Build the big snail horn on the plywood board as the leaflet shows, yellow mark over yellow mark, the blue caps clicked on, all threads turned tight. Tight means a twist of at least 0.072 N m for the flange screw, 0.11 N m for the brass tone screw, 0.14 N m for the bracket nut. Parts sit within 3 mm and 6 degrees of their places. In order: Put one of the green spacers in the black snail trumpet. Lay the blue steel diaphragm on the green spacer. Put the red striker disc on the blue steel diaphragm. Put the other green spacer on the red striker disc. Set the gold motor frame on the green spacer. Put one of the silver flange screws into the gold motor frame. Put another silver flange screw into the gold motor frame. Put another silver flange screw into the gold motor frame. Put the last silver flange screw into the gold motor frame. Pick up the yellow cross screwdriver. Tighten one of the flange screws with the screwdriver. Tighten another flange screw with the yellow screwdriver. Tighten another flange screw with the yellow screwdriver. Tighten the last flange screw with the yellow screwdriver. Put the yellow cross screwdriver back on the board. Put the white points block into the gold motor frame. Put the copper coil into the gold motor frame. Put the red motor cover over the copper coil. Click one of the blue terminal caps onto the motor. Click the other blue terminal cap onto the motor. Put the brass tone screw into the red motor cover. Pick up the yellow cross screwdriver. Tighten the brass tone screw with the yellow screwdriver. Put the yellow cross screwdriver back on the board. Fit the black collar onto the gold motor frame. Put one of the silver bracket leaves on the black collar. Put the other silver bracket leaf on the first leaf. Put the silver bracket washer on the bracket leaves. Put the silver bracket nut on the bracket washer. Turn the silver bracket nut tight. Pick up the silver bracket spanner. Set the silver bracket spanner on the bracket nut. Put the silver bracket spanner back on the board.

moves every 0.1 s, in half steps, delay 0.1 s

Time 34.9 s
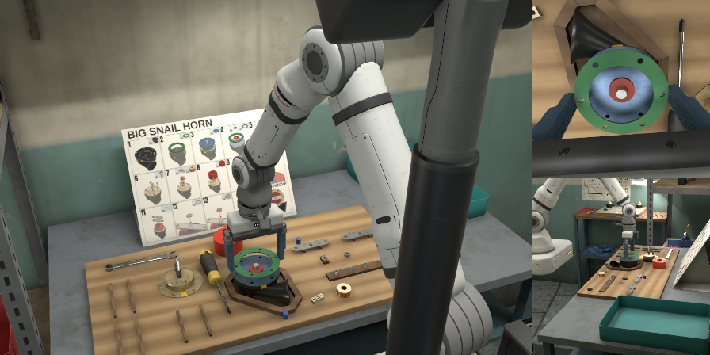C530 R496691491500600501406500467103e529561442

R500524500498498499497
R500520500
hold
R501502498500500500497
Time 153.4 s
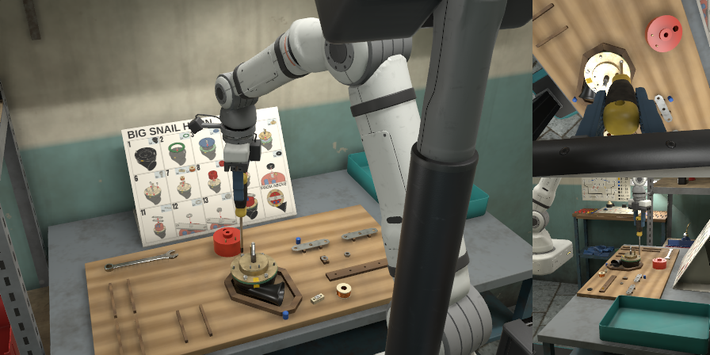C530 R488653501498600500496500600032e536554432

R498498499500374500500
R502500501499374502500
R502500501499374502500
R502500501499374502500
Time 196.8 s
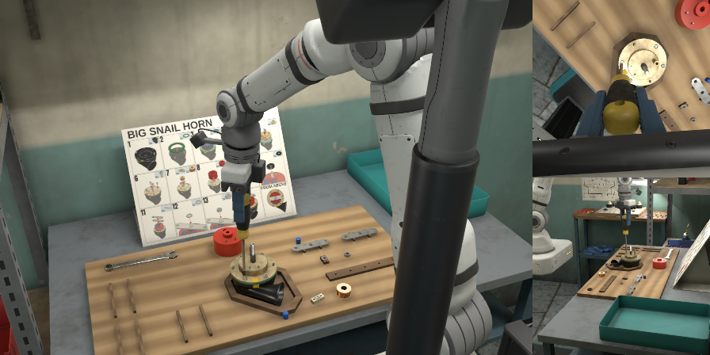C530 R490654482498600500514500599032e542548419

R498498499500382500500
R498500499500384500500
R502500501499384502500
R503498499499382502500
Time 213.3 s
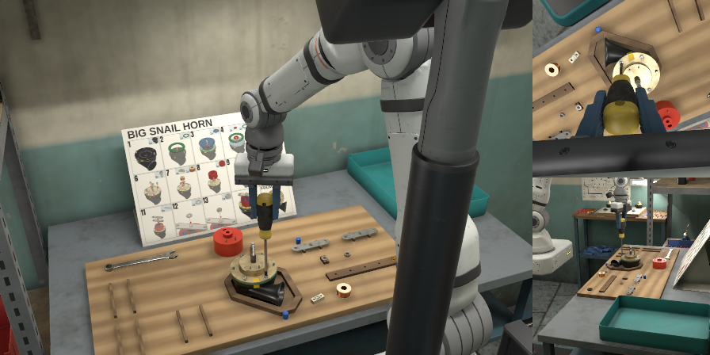C530 R502655482500600499402500518032e546547418

R496502499498626499500
R498502496500626500500
R498502499499626502500
R500502500499626502500
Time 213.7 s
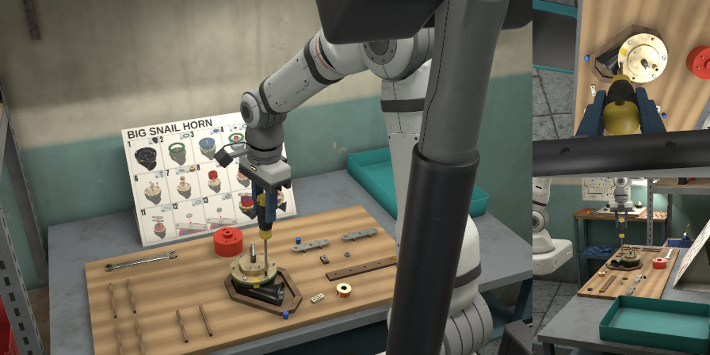C530 R501655483499600500452500588032e546547418

R500502500499626502500
R500502500499628502500
R500502500499620502500
R497492501500578500500
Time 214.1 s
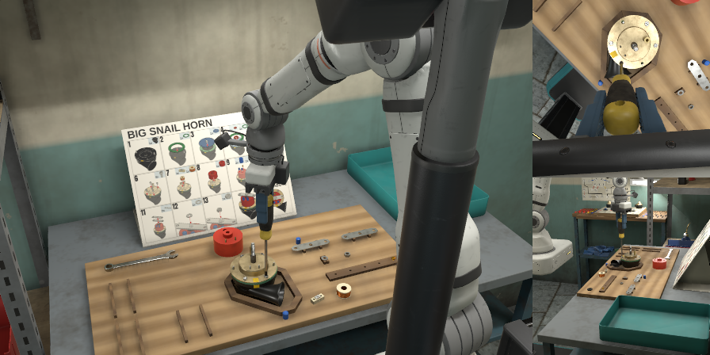C530 R502655483498600501537499593032e547546417

R497484501500524500500
R499484497502456501500
R504492498501406503500
R502498501499378502500
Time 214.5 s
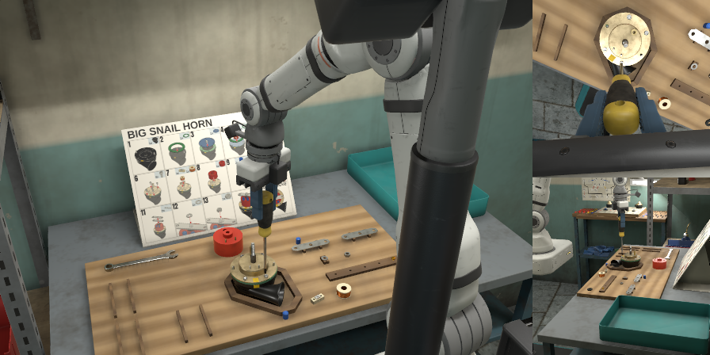C530 R501653483498600502557500582032e547546416

R500500500500374500500
R498500499500374500500
R499500497500374500500
R498500499500374500500
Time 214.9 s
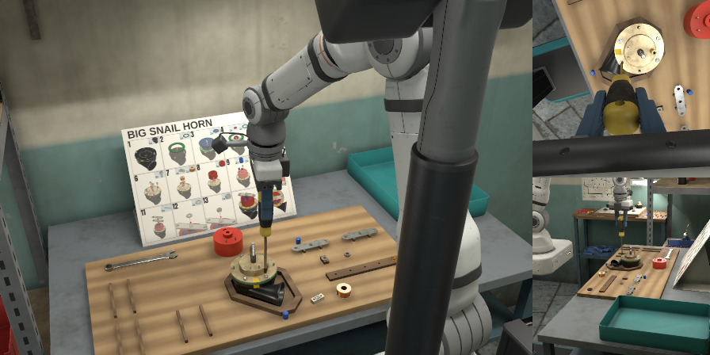C530 R501653482498600500475499597032e547546417

R500500500500374500500
R502498501499374502500
R502498501499374502500
R500498500500374500500
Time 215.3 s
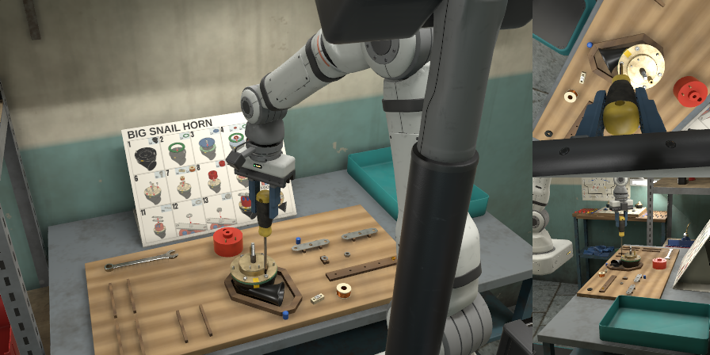C530 R501653482499600498410500543032e547546417

R500500500500372500500
R500500500500372500500
R500500500500374500500
R500498500500374500500
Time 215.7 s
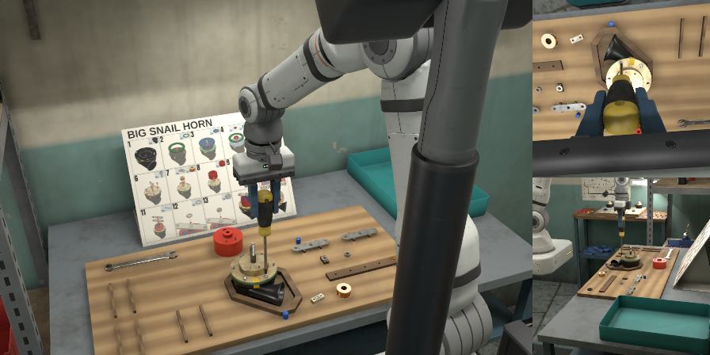C530 R501653483501600498410500457032e546547418

R498498499500374500500
R501500503499374502500
R501500503499374502500
R501500498502374501500
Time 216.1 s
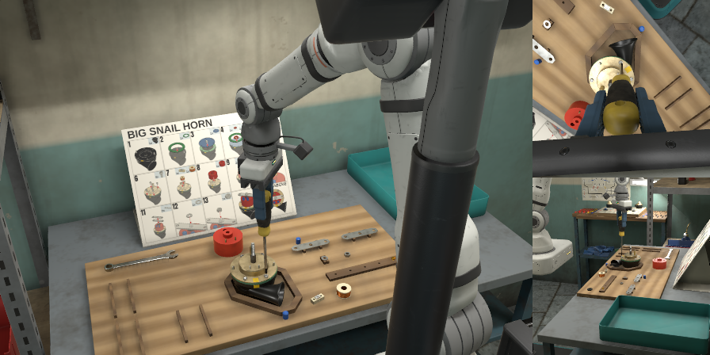C530 R501653483502600499476500403032e546547418

R501498498502374501500
R501498498500374500500
R500500500500382500500
R497510501500422500500
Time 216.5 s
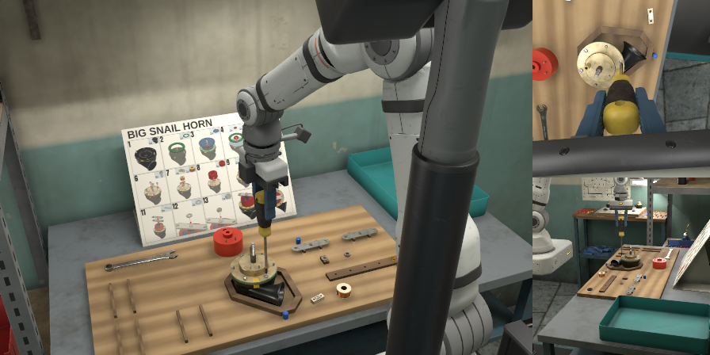C530 R502653483502600501559500419032e546546417

R502516501499466502500
R502514501
R500506500500500500500
hold
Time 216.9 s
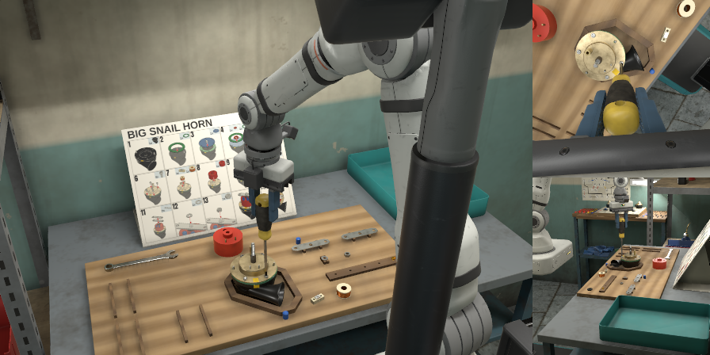C530 R501655483501600501584500445032e546547418

hold
hold
R500502500500550500500
R503502499500598500500
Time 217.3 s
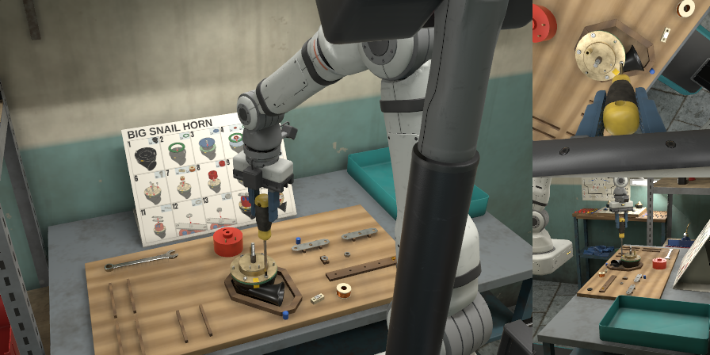C530 R501655483501600502583500445032e546547418

R503502499500626500500
R501502498500628500500
R498502499499628497500
R501502498498626499500
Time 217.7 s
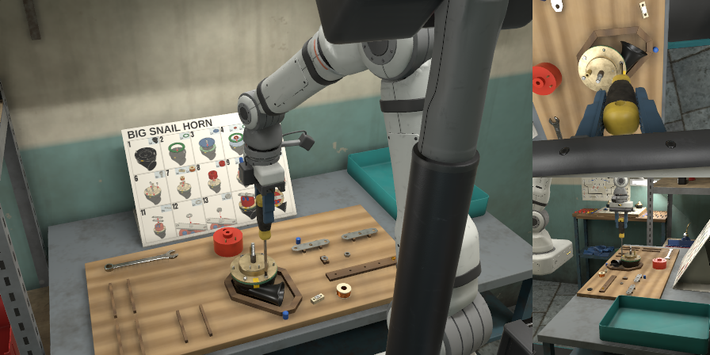C530 R502655483502600501523500403032e546547418

R500502500498626499500
R501502496500628500500
R499502497498628499500
R498502499498626499500
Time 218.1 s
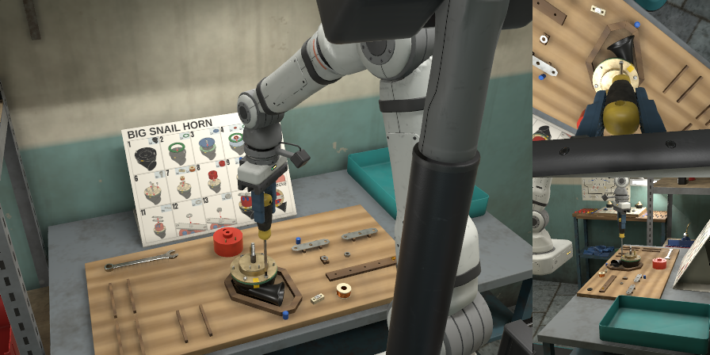C530 R501655483502600499439501421032e545547418

R500502500497626501500
R500502500497626501500
R502502497499626502500
R502502497499626502500
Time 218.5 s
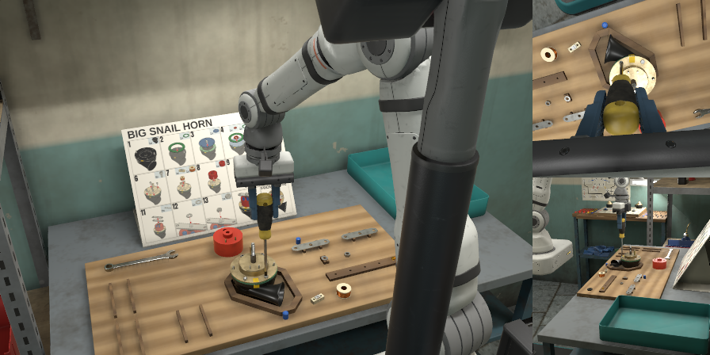C530 R501655483500600499400500497032e546547419

R500502500497628501500
R498502499497628501500
R496502499498626499500
R498502496500626500500
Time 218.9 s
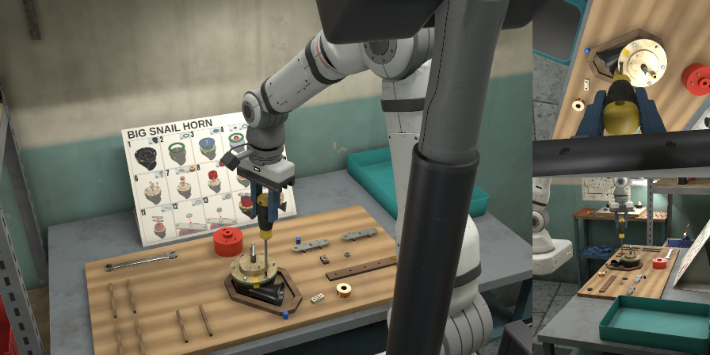C530 R502655483498600499434500575032e546547418

R500502500499626502500
R500502500499626502500
R500502500499626502500
R498500499500618500500
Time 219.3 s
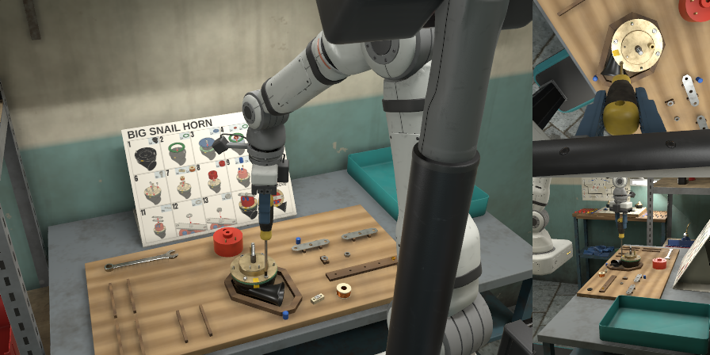C530 R502655483498600501516500599032e546546418

R497492501500578500500
R500484500499524502500
R499484502499456502500
R504492498501406503500
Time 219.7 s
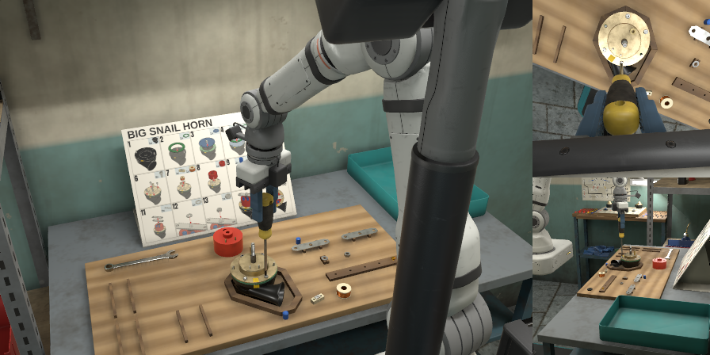C530 R501654483499600501565500576032e547546417

R498500499500380500500
R498500499500374500500
R498498499500374500500
R502498501499374502500
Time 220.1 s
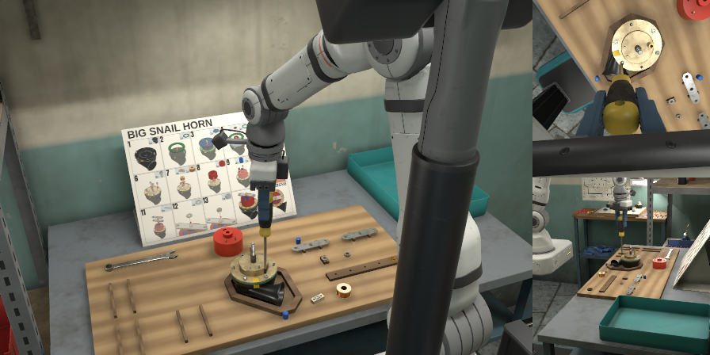C530 R501653482498600500497500600032e547546417

R502500501499374502500
R498500499500374500500
R499498497502374501500
R502498497502374501500
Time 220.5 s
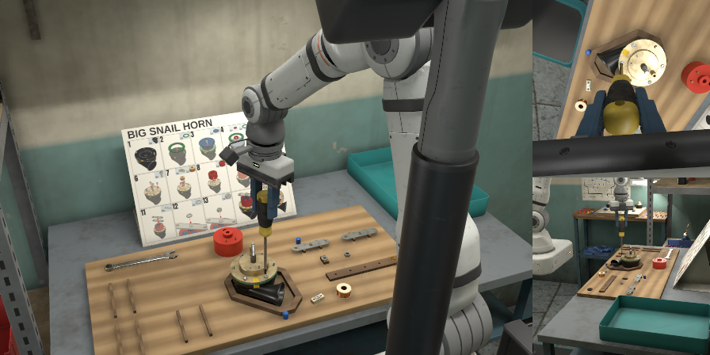C530 R501653483499600498421500561032e547546418

R503500502499374502500
R502500501500374500500
R499500502500372500500
R500498500500372500500
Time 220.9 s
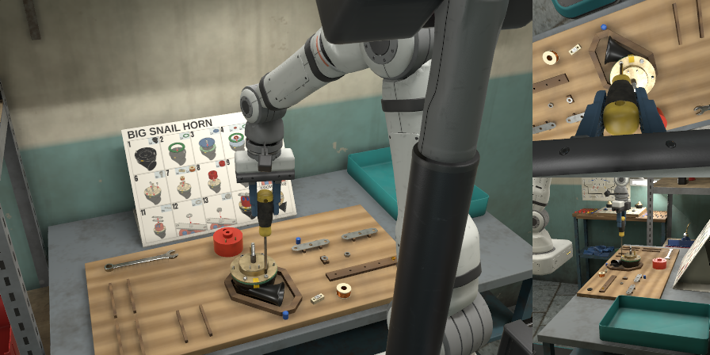C530 R502653483500600498402500478032e546547418

R500498500500374500500
R500500500500374500500
R498500499500374500500
R500500500500374500500
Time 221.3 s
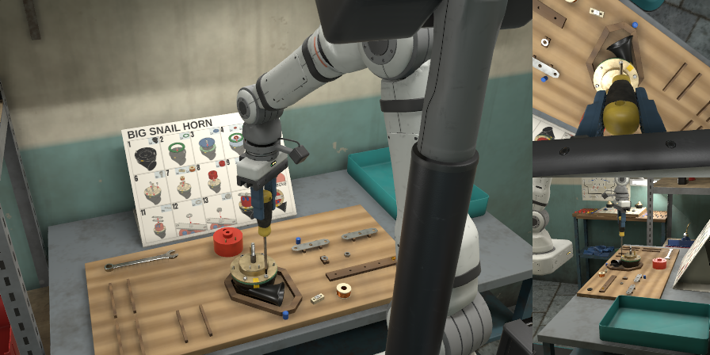C530 R501653483502600499455500411032e546547418

R501500503499374502500
R502498501499374502500
R501498498502374501500
R499500497502382501500
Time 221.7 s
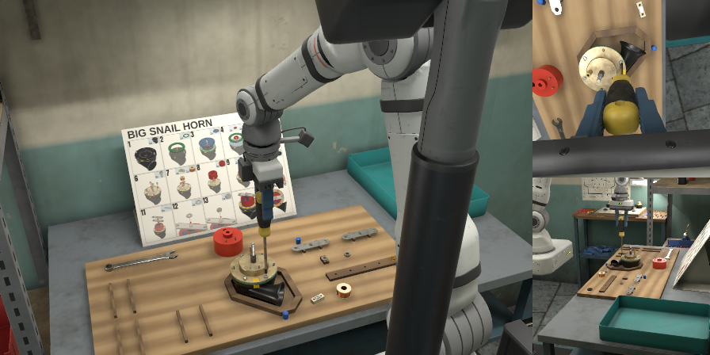C530 R501653483502600500540499408032e546547417

R498508499500422500500
R500516500500468500500
R500514500500494500500
hold
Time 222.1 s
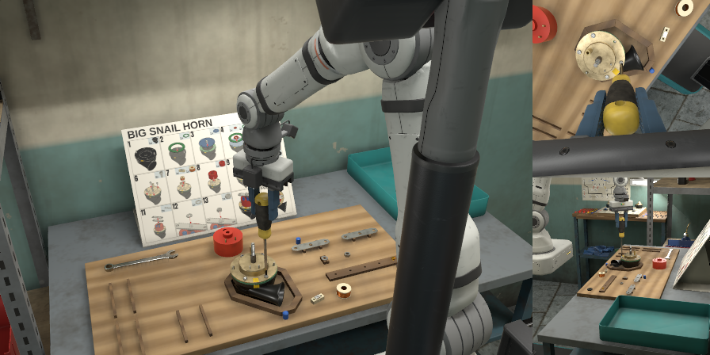C530 R501655483502600502583500444032e546546417

R500502500
hold
hold
R500502500500548500500
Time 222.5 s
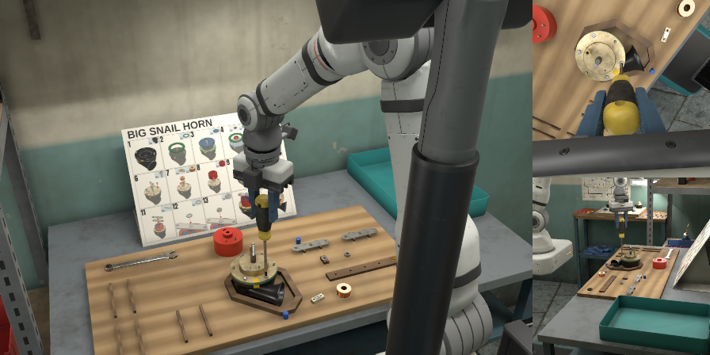C530 R501655483501600502583500445032e546547417

R503502499500598500500
R503502499500626500500
R501502498500628500500
R500502500498628499500
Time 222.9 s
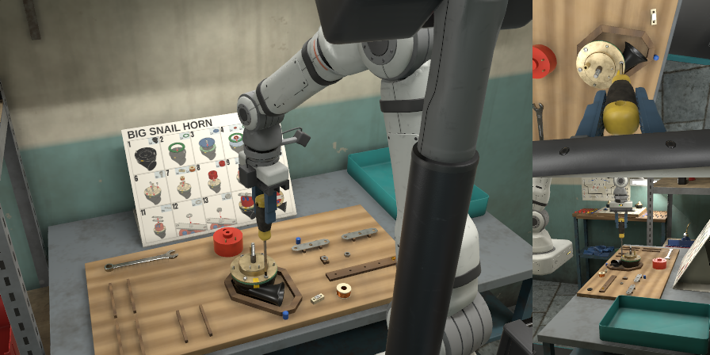C530 R501655483502600501544501410032e546547418

R501502498498626499500
R501502498498626499500
R501502498498626499500
R499502497498628499500
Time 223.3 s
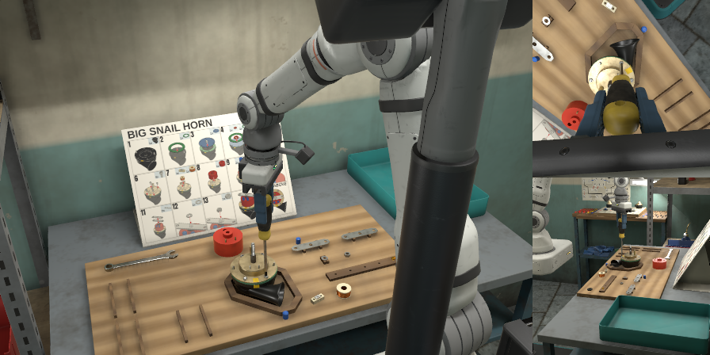C530 R501655483502600500458501409032e545547418

R499502497498628499500
R501502498497626501500
R500502500497626501500
R498502499497626501500
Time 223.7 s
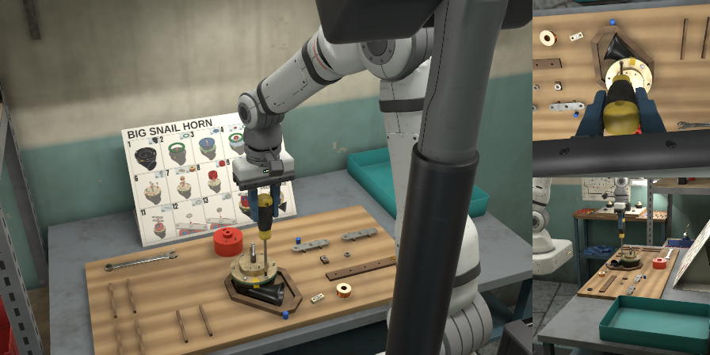C530 R501655482501600499403500475032e546547418

R498502499497626501500
R499502497499626502500
R499502497499628502500
R499502497499628502500
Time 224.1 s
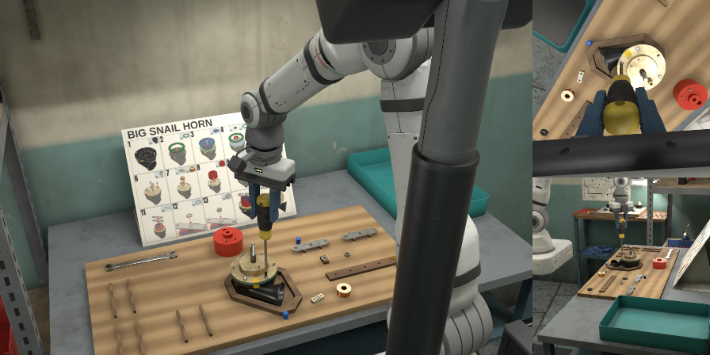C530 R501655483499600499419500558032e546547418

R499502497499626502500
R498502499499626502500
R497502501497626501500
R498502503497626501500
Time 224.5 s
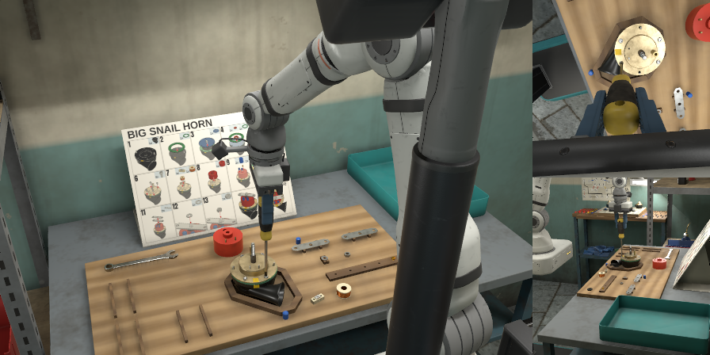C530 R502655482498600501494499600032e547546417

R500500500499618502500
R501492498501578503500
R498484496502526501500
R497484498500458500500
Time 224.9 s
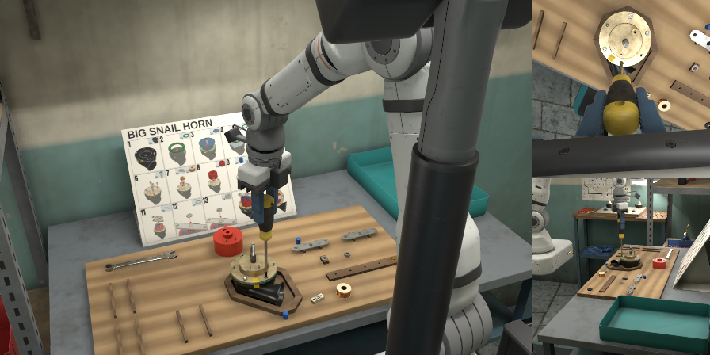C530 R501655482498600502566500575032e547546416

R500492500500406500500
R503500502499378502500
R503500502499374502500
R498500499500374500500
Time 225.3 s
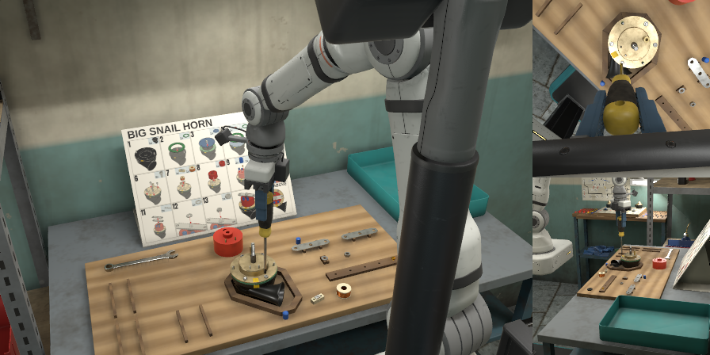C530 R501653482497600501519500598032e547546416

R498498499500374500500
R498500499500374500500
R500498500500374500500
R500500500500372500500
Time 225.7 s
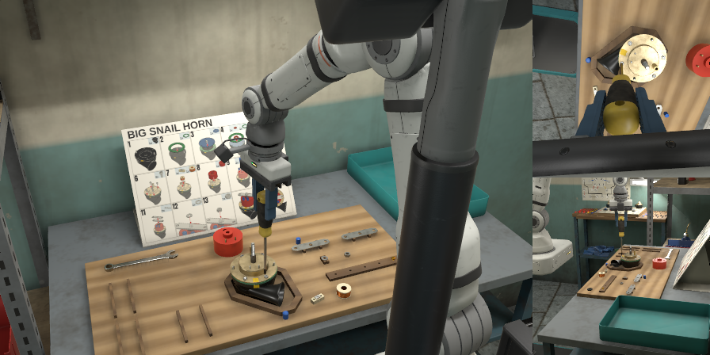C530 R501653482498600499436500577032e547546417

R500498500500372500500
R503500502499374502500
R503498502499374502500
R501500498500374500500
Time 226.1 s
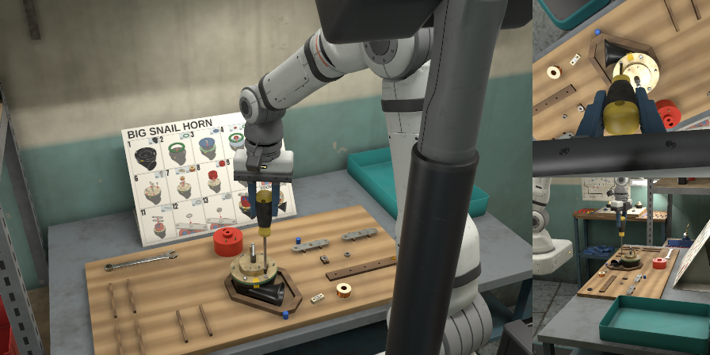C530 R501653482500600498400500500032e546547418

R498500499500374500500
R498500499500374500500
R499498502500374500500
R501498498502374501500
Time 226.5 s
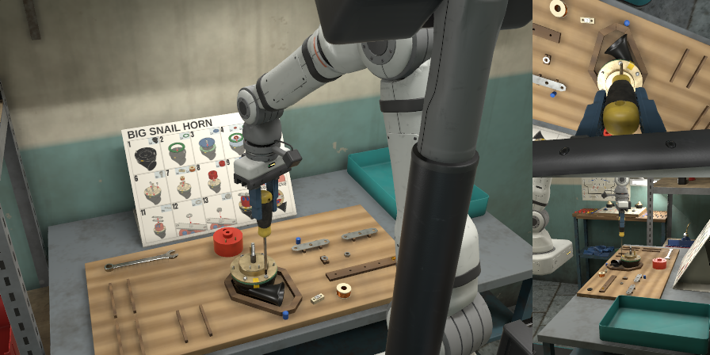C530 R501653482502600498437500423032e546547418

R501500498502374501500
R500500500500374500500
R500498500500372500500
R501498503499372502500
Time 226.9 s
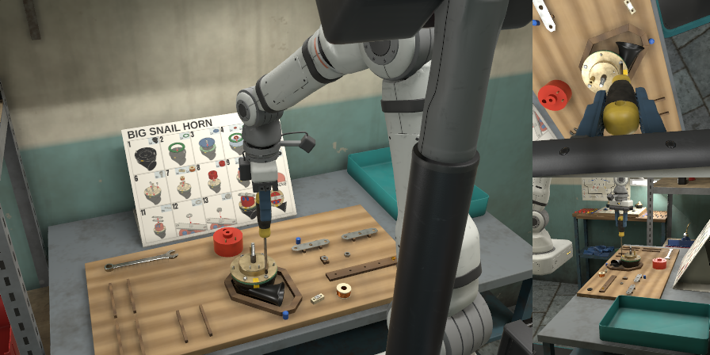C530 R501653482503600501519500402032e546546417

R502500501499382502500
R499508502500424500500
R499516502500468500500
R500514500
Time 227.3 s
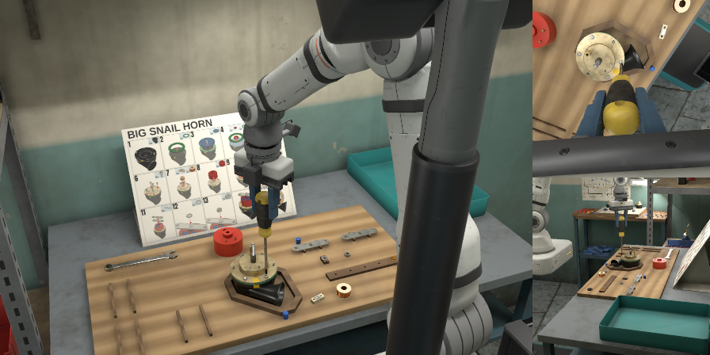C530 R501654483501600502582500442032e546546417

hold
hold
hold
R501502498500548500500
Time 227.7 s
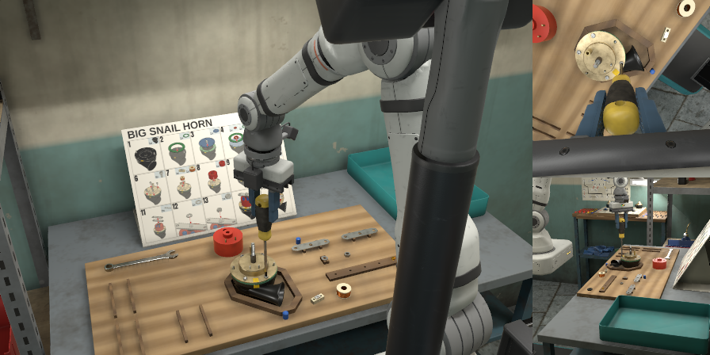C530 R501655483501600502583500445032e546547418

R499502497501598498500
R499502497501626498500
R502502501498628499500
R500502500498626499500
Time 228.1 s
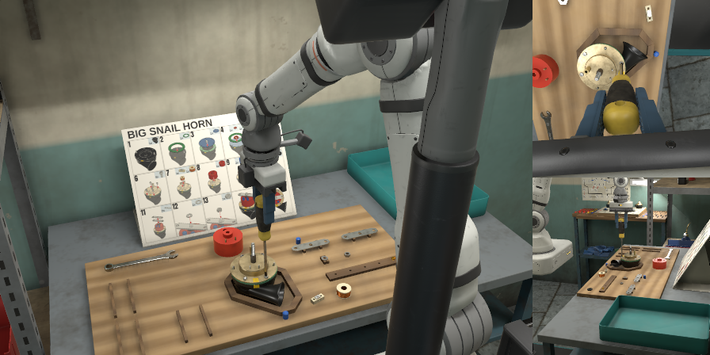C530 R501655482502600502533501406032e545547418

R500502500498626499500
R502502497500626500500
R502502497500628500500
R498502499498628499500
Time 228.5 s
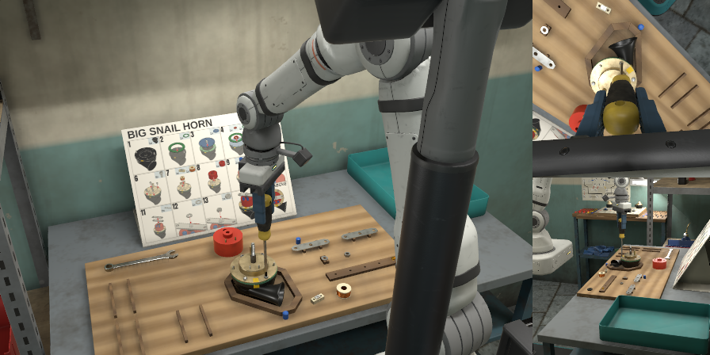C530 R502655482502600500449501414032e545547419

R498502496498628499500
R501502498497626501500
R502502497499626502500
R498502499497626501500
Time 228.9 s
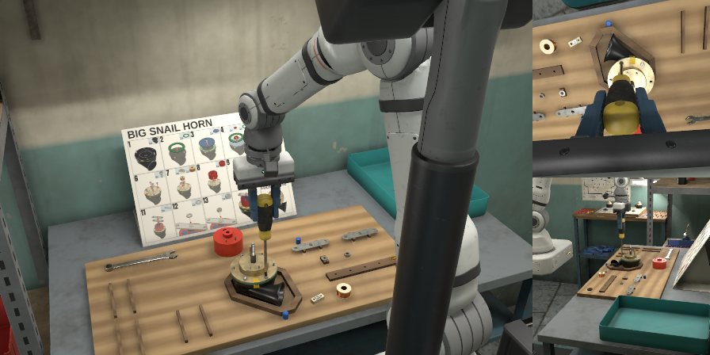C530 R502655482500600499401500486032e546547418

R498502499497626501500
R498502499497626501500
R499502497499626502500
R499502497499626502500
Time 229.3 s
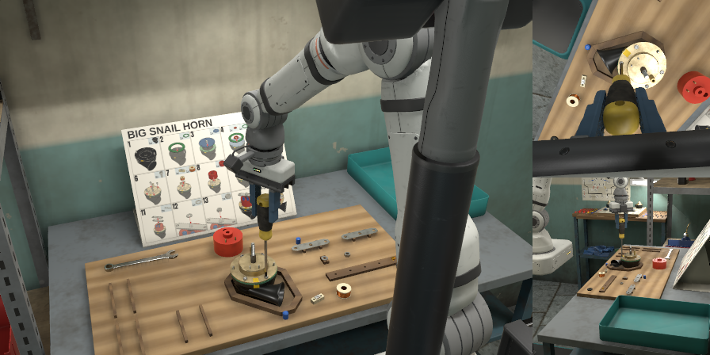C530 R501656483499600499426500567032e546547418

R498502499499626502500
R498502499499626502500
R496502502497626501500
R500502500499626502500
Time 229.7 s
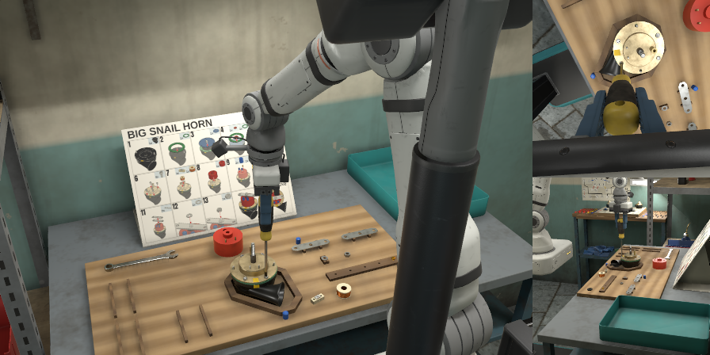C530 R501656482498600501505499600032e546546417

R500500500499620502500
R501492498501578503500
R497484501500524500500
R498484499500460500500
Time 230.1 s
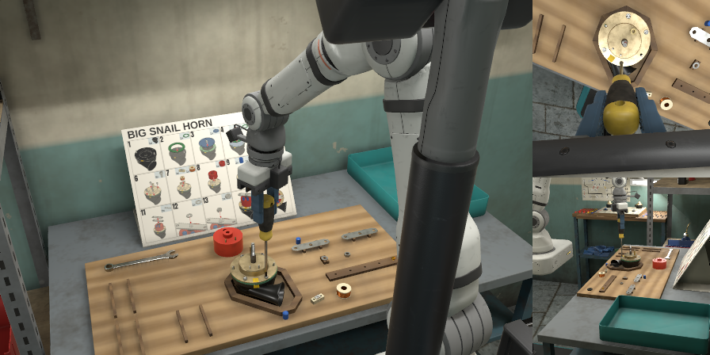C530 R501655482498600502566500575032e547546417

R500492500500412500500
R502500501499388502500
R502500501499384502500
R498500499500384500500
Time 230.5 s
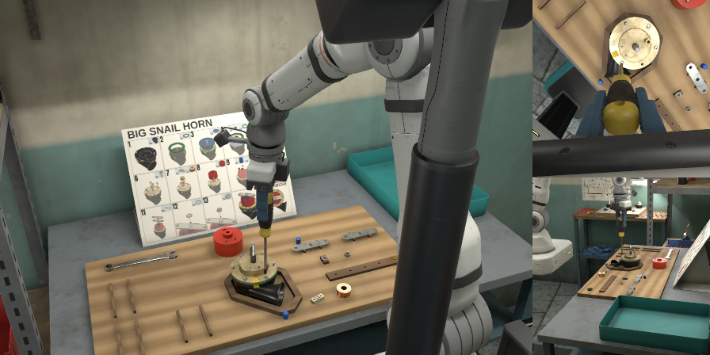C530 R501654483497600500512500599032e547546416

R498498499500382500500
R499498497500382500500
R502498501499382502500
R498498499500382500500
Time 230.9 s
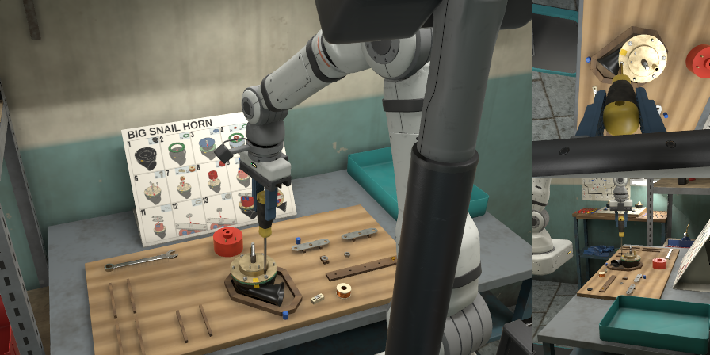C530 R501653482498600498436500577032e547546417

R500500500500382500500
R500500500500382500500
R503500502499384502500
R502500501499384502500
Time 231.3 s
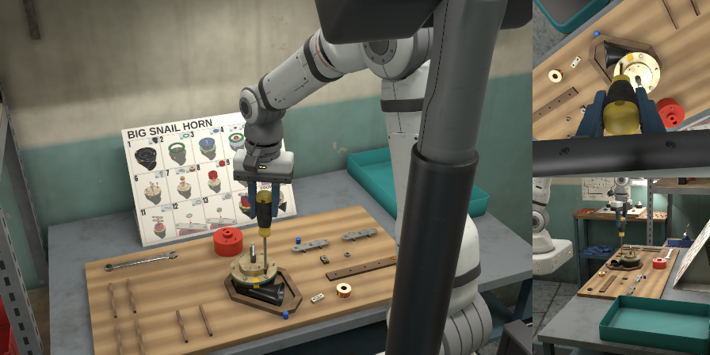C530 R501653482500600498400500505032e546547418

R500500500500382500500
R500498500500382500500
R500500500500390500500
R500510500500428500500
